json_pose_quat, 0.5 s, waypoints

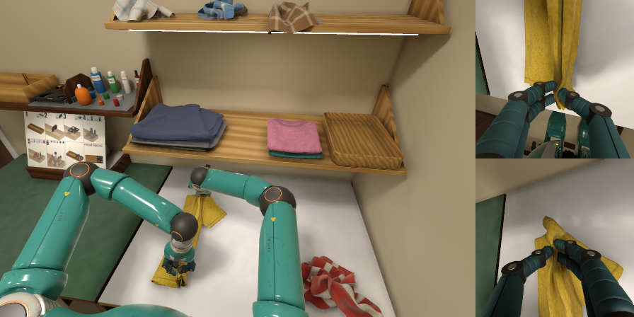R 684 72 875, 54 23 -81, 0 -96 -28, 0, tips 0 -11 146, 12 6 148, -12 7 147. L 346 61 858, 1 25 -97, 1 -97 -25, 0, tips 0 13 145, 12 -5 147, -12 -4 147. Base. Camera -28 -193 1601, 79 11 -60, 14 -99 -1
{"right": {"position": [0.684, 0.072, 0.875], "rotation": [0.134, -0.951, 0.040, -0.276], "gripper": 0.000, "thumb": [0.000, -0.011, 0.146], "index": [0.012, 0.006, 0.148], "middle": [-0.012, 0.007, 0.147]}, "left": {"position": [0.346, 0.061, 0.858], "rotation": [0.124, -0.992, -0.003, -0.006], "gripper": 0.000, "thumb": [0.000, 0.013, 0.145], "index": [0.012, -0.005, 0.147], "middle": [-0.012, -0.004, 0.147]}, "base": [0.000, 0.000, 0.000]}

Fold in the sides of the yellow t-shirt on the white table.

{"right": {"position": [0.685, 0.104, 0.903], "rotation": [0.207, -0.921, 0.077, -0.322], "thumb": [0.000, 0.019, 0.128], "index": [0.012, -0.020, 0.134], "middle": [-0.012, -0.015, 0.135]}, "left": {"position": [0.345, 0.084, 0.878], "rotation": [0.171, -0.985, -0.003, -0.003], "thumb": [0.000, -0.014, 0.130], "index": [0.012, 0.018, 0.135], "middle": [-0.012, 0.017, 0.135]}}
